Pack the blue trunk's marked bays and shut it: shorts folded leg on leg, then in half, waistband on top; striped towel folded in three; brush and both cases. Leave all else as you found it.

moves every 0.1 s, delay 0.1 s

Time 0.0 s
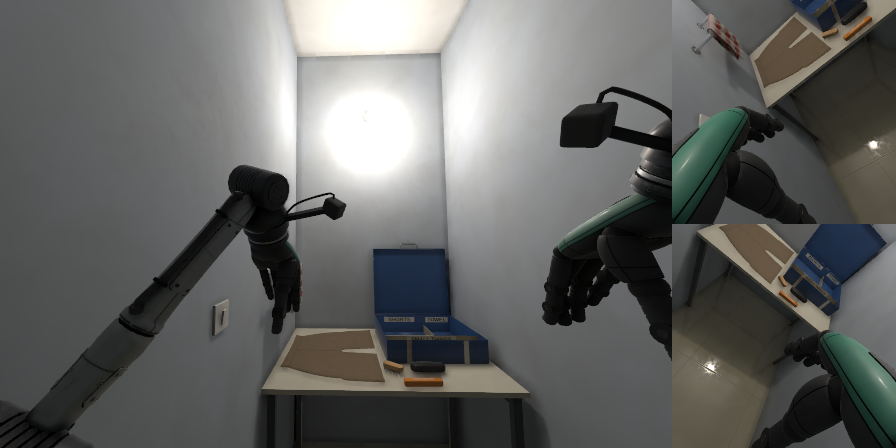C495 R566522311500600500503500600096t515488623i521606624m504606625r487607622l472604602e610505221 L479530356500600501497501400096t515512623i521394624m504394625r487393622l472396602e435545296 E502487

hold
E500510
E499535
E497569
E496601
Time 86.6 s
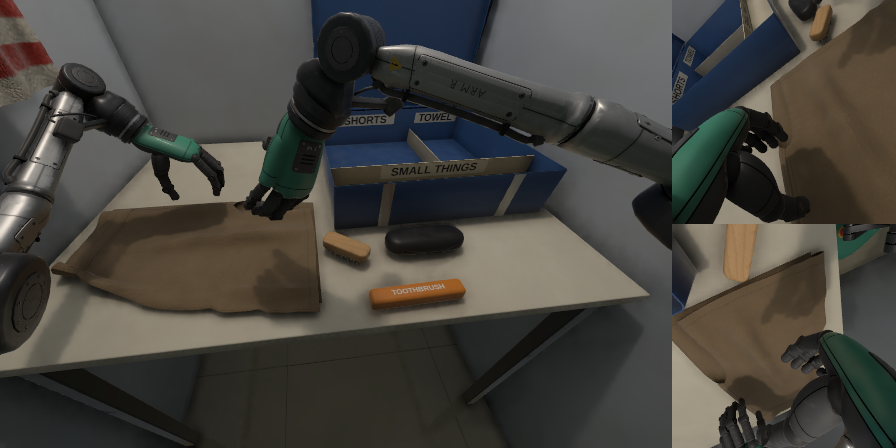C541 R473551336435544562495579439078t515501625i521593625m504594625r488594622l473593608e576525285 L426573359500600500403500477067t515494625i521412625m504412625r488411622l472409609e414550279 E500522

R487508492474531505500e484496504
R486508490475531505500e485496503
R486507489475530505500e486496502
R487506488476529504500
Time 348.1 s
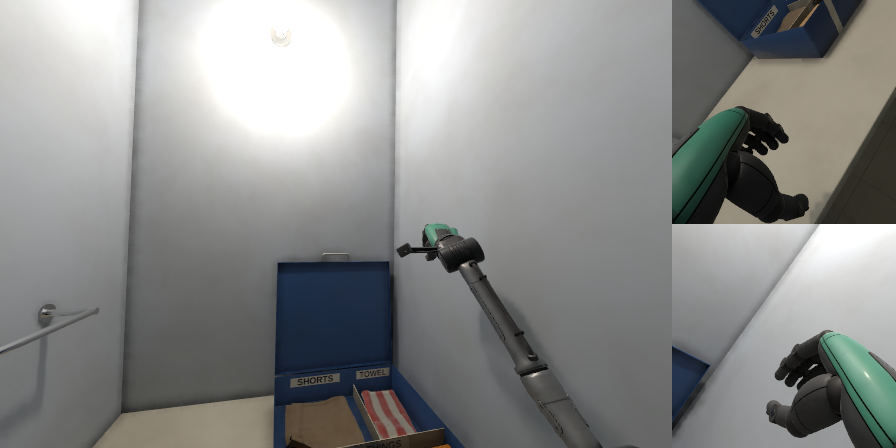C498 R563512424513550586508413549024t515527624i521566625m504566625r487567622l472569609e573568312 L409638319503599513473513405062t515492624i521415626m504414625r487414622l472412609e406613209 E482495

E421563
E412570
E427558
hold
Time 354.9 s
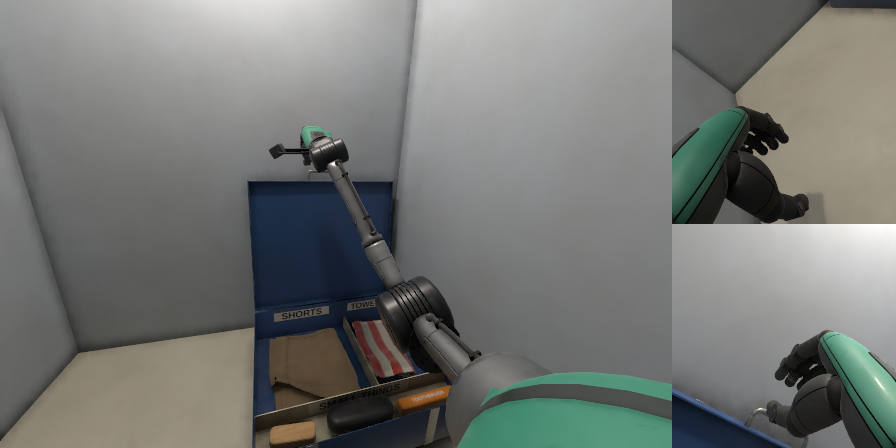C516 R477504431477550584487413548024t515527624i521566625m504566625r487567622l472569609e532560333 L379631273497599514514514402062t515492624i521415626m504414625r487414622l472412609e421605171 E458514

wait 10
R504502506
R508505513
R511506517501499500500
R511506517
R511506517
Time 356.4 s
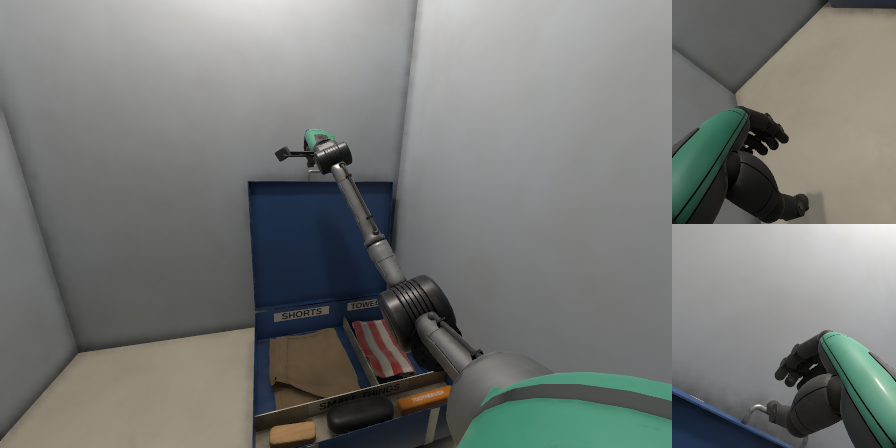C516 R480506436477550584487413548024t515527624i521566625m504566625r487567622l472569609e533560333 L379631273498599514514514402062t515492624i521415626m504414625r487414622l472412609e421605171 E458514

R510506516500499500500
R510506516
R510506516501499501500
R510506516
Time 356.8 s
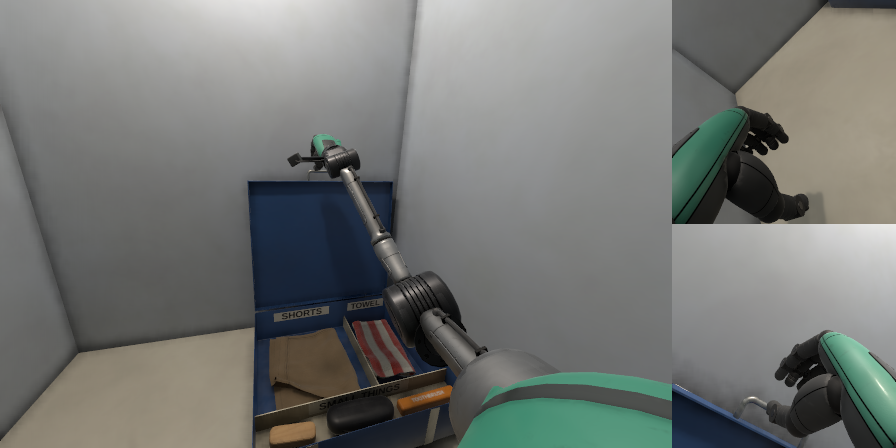C516 R484509443476550583486413548024t515527624i521566625m504566625r487567622l472569609e535558334 L379631273498599514514514402062t515492624i521415626m504414625r487414622l472412609e421605171 E458514

R510506516
R510505516501499500500
R510505515
R507504509
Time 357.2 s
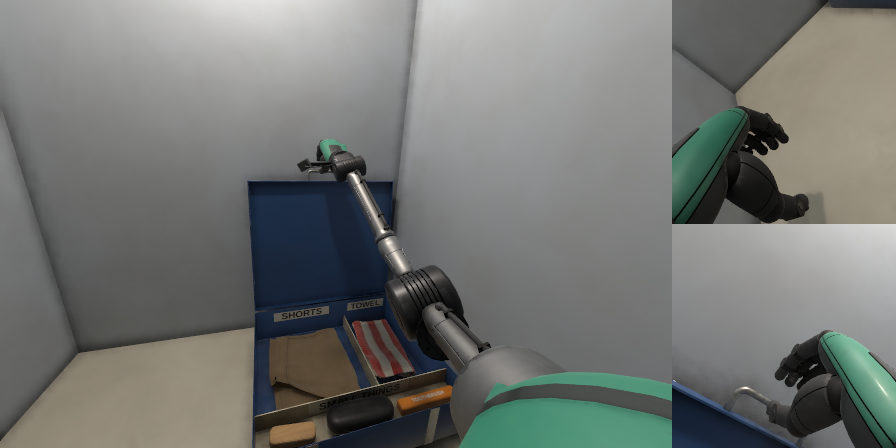C516 R488511450474548584486412546024t515527624i521566625m504566625r487567622l472569609e535555334 L379631273497599514514514402062t515492624i521415626m504414625r487414622l472412609e421605171 E458514

R502501503
hold
hold
hold
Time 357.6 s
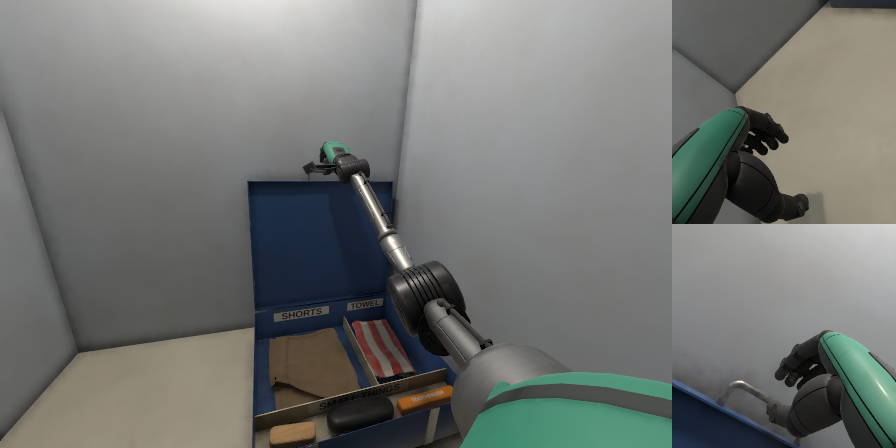C516 R490512452474548584486412546024t515527624i521566625m504566625r487567622l472569609e536554335 L379631273497599514514514402062t515492624i521415626m504414625r487414622l472412609e421605171 E458514

hold
hold
R499500500
hold
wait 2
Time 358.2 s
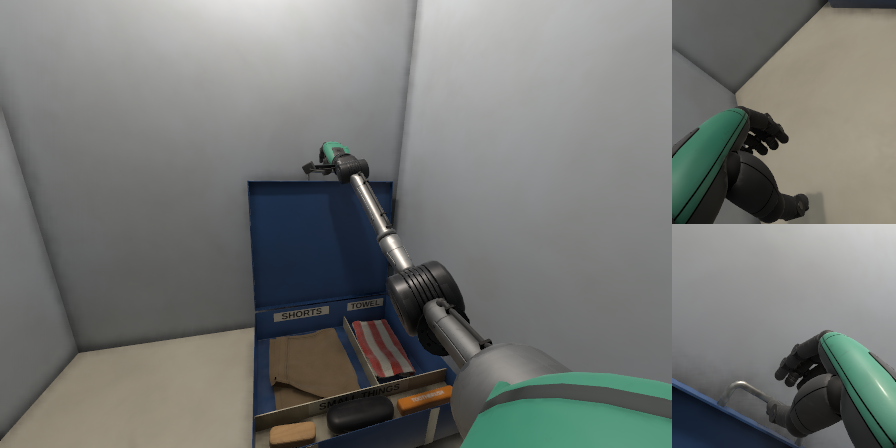C516 R489513452474548584486412546024t515527624i521566625m504566625r487567622l472569609e535554335 L379631273497599514514514402062t515492624i521415626m504414625r487414622l472412609e421605171 E458514

R499501503
R498503506
R498505507
R498504508
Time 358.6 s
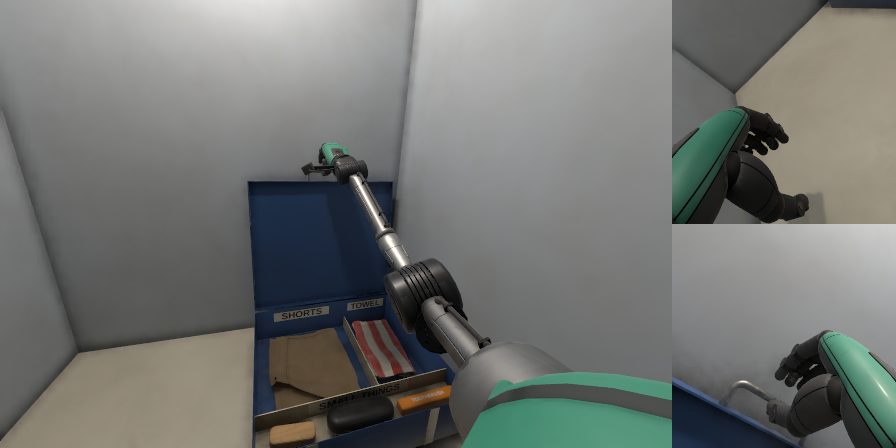C516 R489513454474548584486412546024t515527624i521566625m504566625r487567622l472569609e535553335 L379631273497599514514514402062t515492624i521415626m504414625r487414622l472412609e421605171 E458514

R498504508
R497504508
R497504507
R497504508
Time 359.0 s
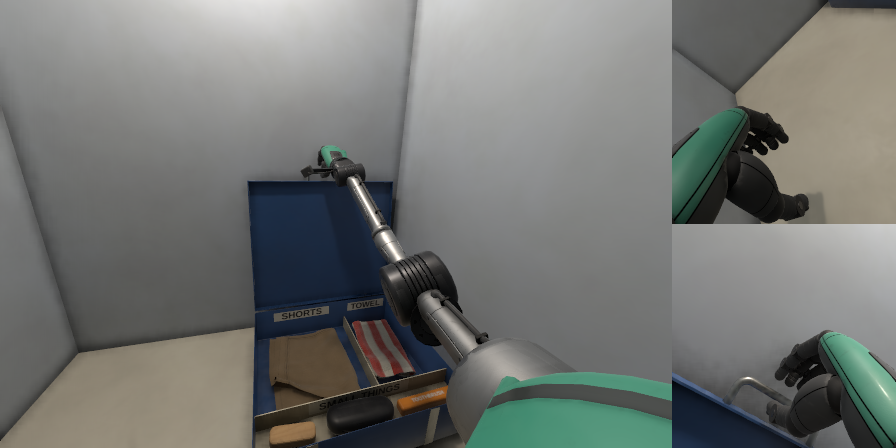C516 R487515457474548584486412546024t515527624i521566625m504566625r487567622l472569609e532550335 L379631273497599514514514402062t515492624i521415626m504414625r487414622l472412609e421605171 E458514

R498504508
R498503507
R499502504
hold
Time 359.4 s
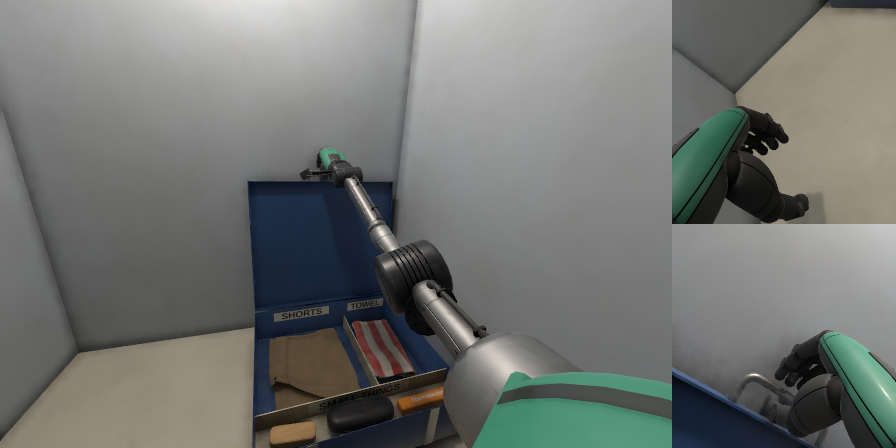C516 R487517460474548584486412546024t515527624i521566625m504566625r487567622l472569609e530545334 L379631273497599514514514402062t515492624i521415626m504414625r487414622l472412609e421605171 E458514

hold
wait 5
Rt500503500i500496500m500495500r500495500l500495500
hold
Rt500503501i500496501m500495500r500494500l500495500
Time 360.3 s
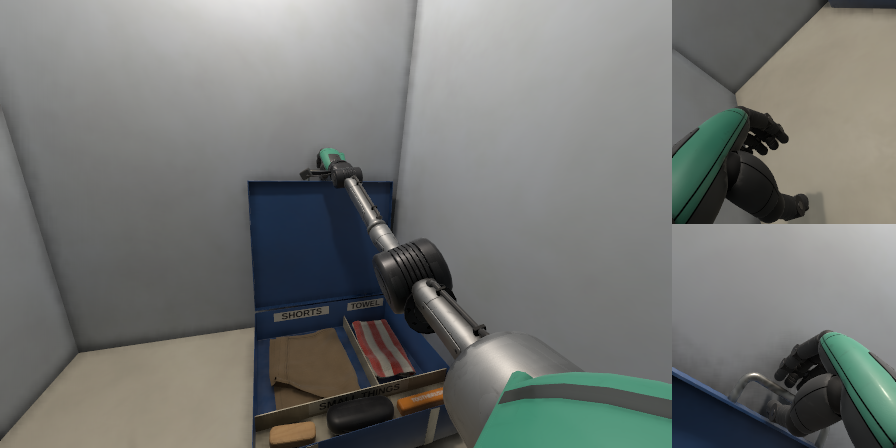C516 R487517460474548584486412546020t515528624i521564625m504564626r487564622l472567609e529544334 L379631273497599514514514402062t515492624i521415626m504414625r487414622l472412609e421605171 E458514

Rt500503501i500496501m500495500r500494500l500495500
Rt500504500i500494500m500495500r500494500l500495500
Rt500506500i500492500m500494500r500494500l500495500
Rt500506500i500493500m500494500r500494500l500494500
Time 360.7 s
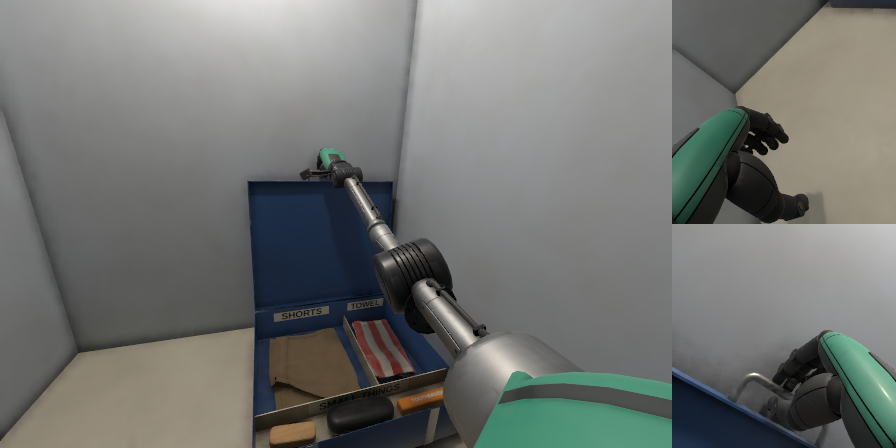C516 R487517460474548584486412546010t515532625i521558626m504557626r487557622l472560609e529544334 L379631273497599514514514402062t515492624i521415626m504414625r487414622l472412609e421605171 E458514

Rt500501500i500494499m500494500r500495500l500494500
Rt500505498i500496498m500499499r500498499l500493500
Rt501513495i500494497m500499498r501496498
Rt502520492i499492496m500498497r501496498
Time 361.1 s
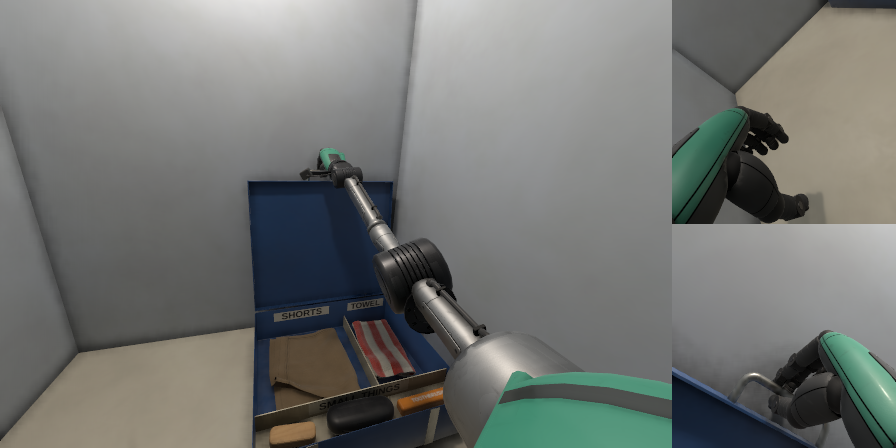C516 R487517460474548584486412546003t515535624i521552625m504553625r487553622l472552610e529544334 L379631273498599513514514402062t515492624i521415626m504414625r487414622l472412609e421605171 E458514

Rt502519493i499491496m500497498
R501498499m500496498l501498499
hold
Rm501497499
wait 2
Rm500498499
Ri500492497
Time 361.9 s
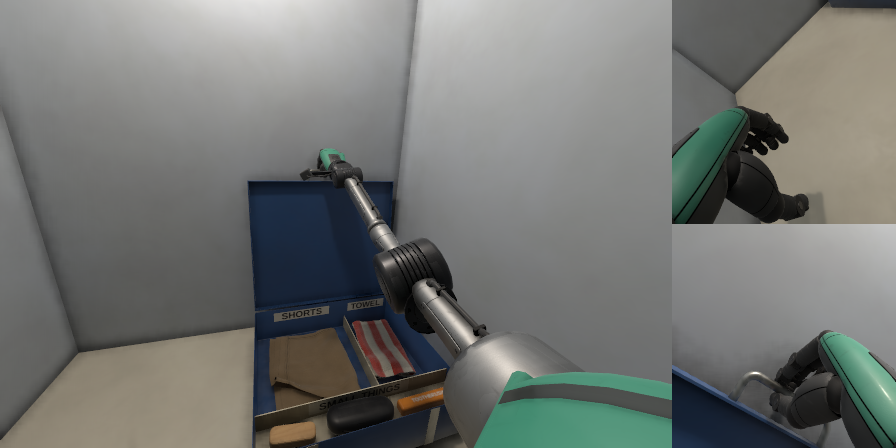C517 R487517460474548584486412546000t515537624i521551625m504552624r487553622l472551609e529544334 L379631273498599513514514402062t515492624i521415626m504414625r487414622l472412609e421605171 E458514

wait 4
R501497498
hold
hold
R502497493499500500500i499493497
R504496487
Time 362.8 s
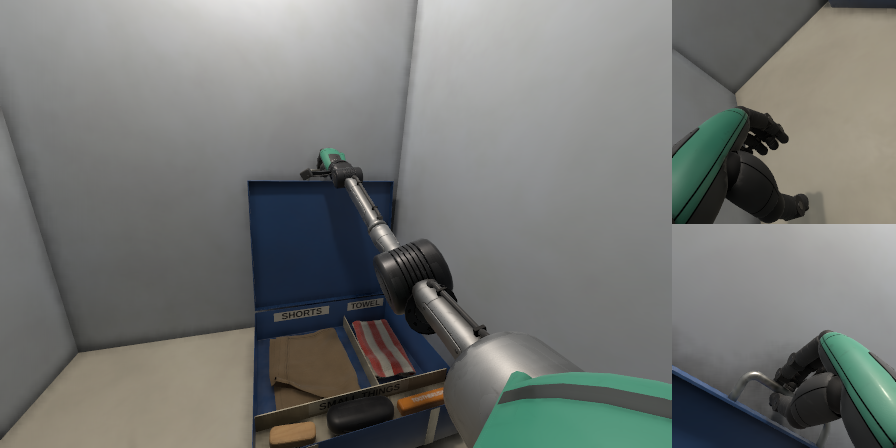C517 R487517460474548584486412546000t516536624i522551625m504552624r487553622l472551609e530544334 L379631273498599513514514402062t515492624i521415626m504414625r487414622l472412609e421605171 E458514

R505496483499500500500
R505497483499500500500
R505497484498500500500
R505497485498500500500m500499499r501496498
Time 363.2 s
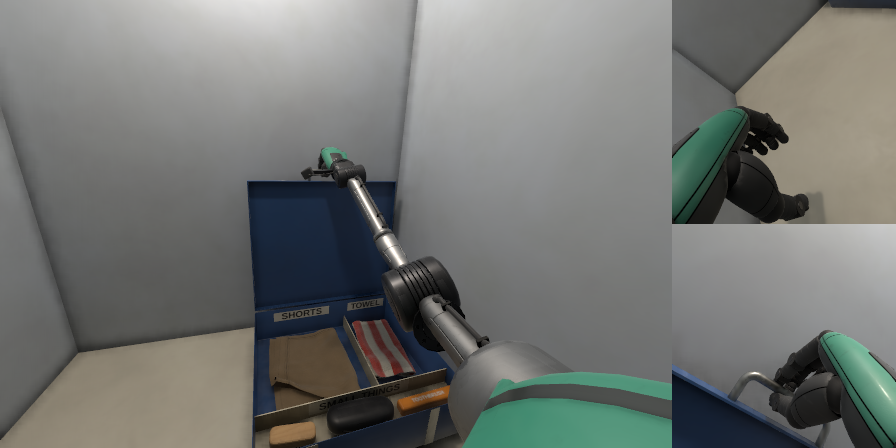C517 R488517455475550583485413547000t516536624i521551625m504552624r487553622l472550609e534553334 L379631273498599513514514402062t515492624i521415626m504414625r487414622l472412609e421605171 E458514

R505497485m500499500
R505498484499500500500
R505498482498500499500r500497498
R506498481
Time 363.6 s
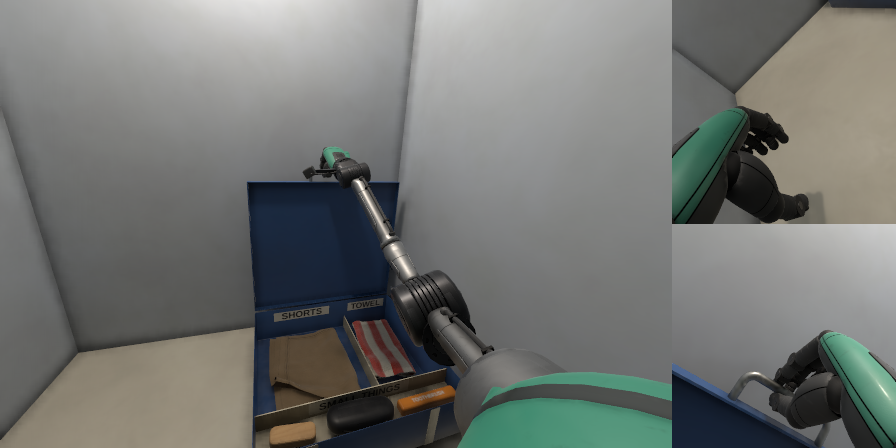C517 R490517449475551582485414549000t516536624i521550625m504552624r488552621l472550609e539558334 L379631273498599513514514402062t515492624i521415626m504414625r487414622l472412609e421605171 E458514

R506498480498500500500
R506498481498500500500
R504498487498500500500t501519493
Ri499494498
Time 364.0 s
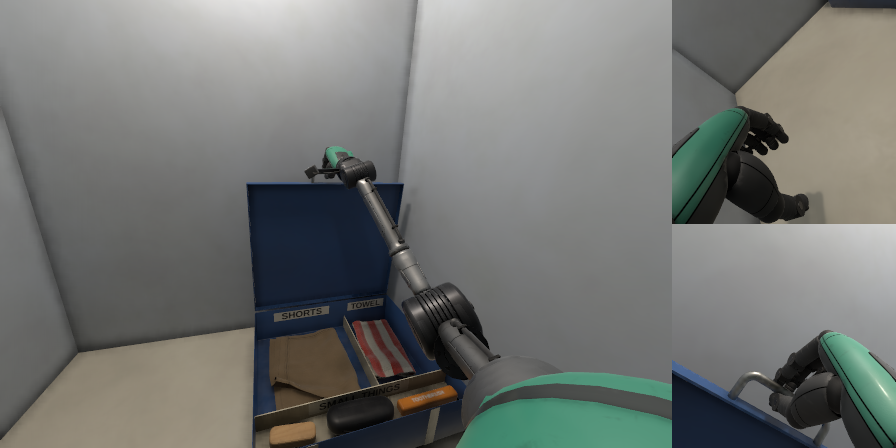C517 R493517441476554581484416551000t516536624i521550624m504551624r487552621l472550609e544563333 L379631273498599513514514402062t515492624i521415626m504414625r487414622l472412609e421605171 E458514

Rr501498499
hold
R501498497
R503499491499500500500r500498499e509502499
R505500483498500500500
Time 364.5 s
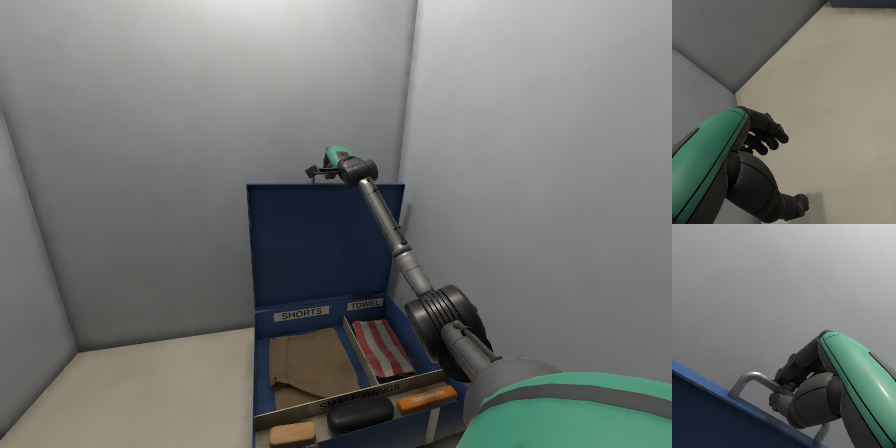C517 R493517440476554580484416552000t516536624i521550625m504551624r488553621l472550609e545564332 L379631273498599513514514402062t515492624i521415626m504414625r487414622l472412609e421605171 E458514

R506501479
R506501479498500500500
R506501480497500500500l501498499
R506502481
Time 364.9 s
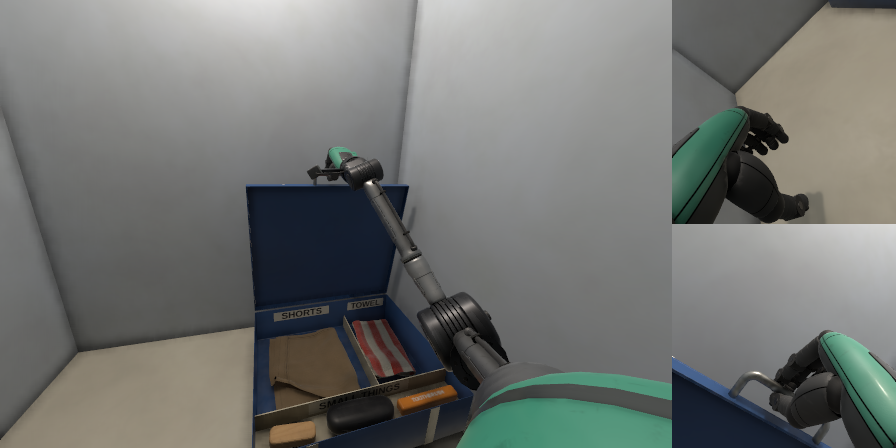C517 R495518433476556579483417554000t516537624i521550625m504551624r488553621l472550609e550567331 L379630273498599513514514402062t515492624i521415626m504414625r487414622l472412609e421605171 E458514

R506502481498499500500
R506502480497499500500m500498498
R506502480497500500500
R505503481498500500500
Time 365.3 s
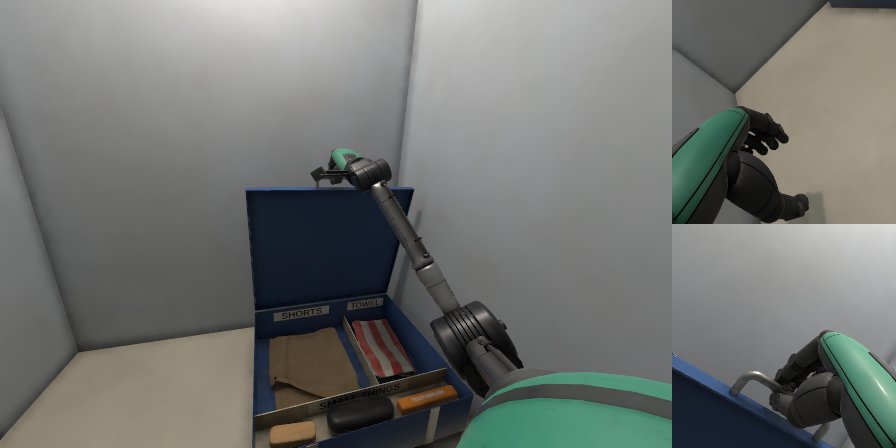C517 R497519425476559577482419556000t515537624i521550625m504551624r488553621l472550609e556569329 L379630273498599513514514402062t515492624i521415626m504414625r487414622l472412609e421605171 E458514

R505503481498500500500
R506503481497500500500
R506503481497500500500
R505503481498500500500i499495498
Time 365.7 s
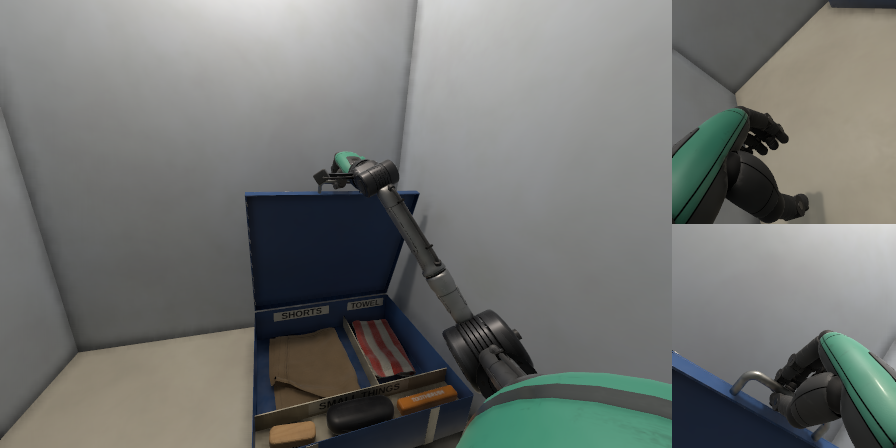C517 R500521417477561576482421558000t515537624i521550625m504551623r488553621l472550609e560572327 L379630273498599513514514402062t515492624i521415626m504414625r487414622l472412609e421605171 E458514

R505504481498500500500
R506504480497500500500
R506504480t502518493
R505504481498500500500
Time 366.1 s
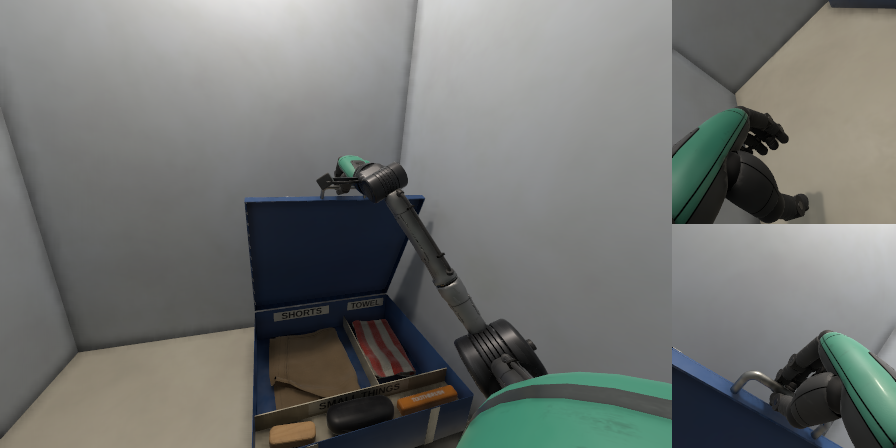C517 R502524410478563574481423561000t515537624i520550625m504551623r488552621l472550609e564574325 L379630273498599513514514402062t515492624i521415626m504414625r487414622l472412609e421605171 E458514

R505504481498500500500
R505505481497500500500
R505505481497500500500
R505506481i500496498m500499500r500499500
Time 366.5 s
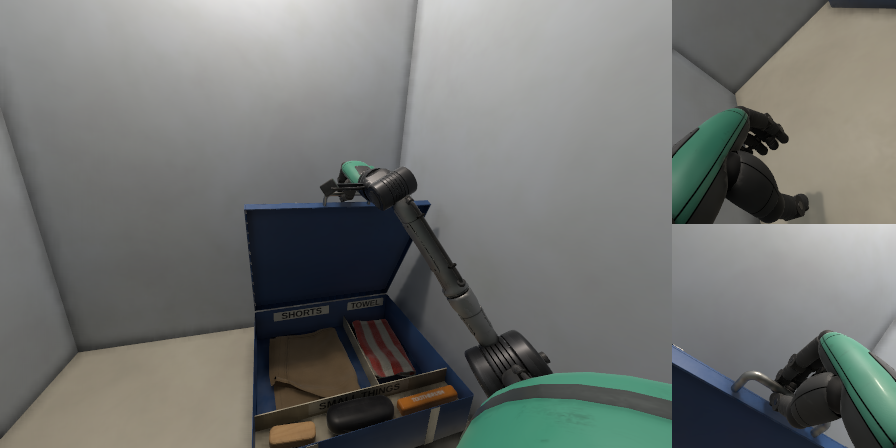C517 R504527403478565572481424562000t515537624i520550625m504551623r488552621l472550609e568577322 L379630273498599513514514402062t515492624i521415626m504414625r487414622l472412609e421605171 E458514

R505506481498500500500
R505506481497500499500
R505505483r500498499e507503494
R504504485498500500500
